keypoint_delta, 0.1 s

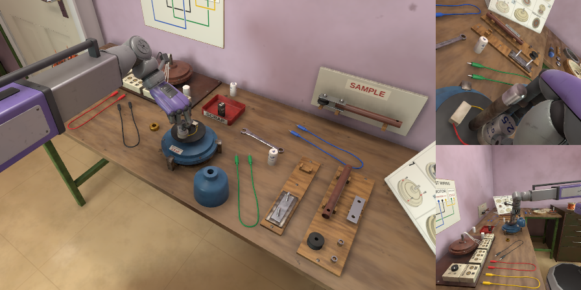R -112 559 659, 2 100 1, 83 -2 -56, 18, tips 16 28 122, 23 62 123, 6 61 123, -8 29 64, -17 31 56. Camera 696, -1 70 71, 100 1 0

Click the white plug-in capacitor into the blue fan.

R500498500512500491487500509t501516495i499492498m499493497r500500499l500500501
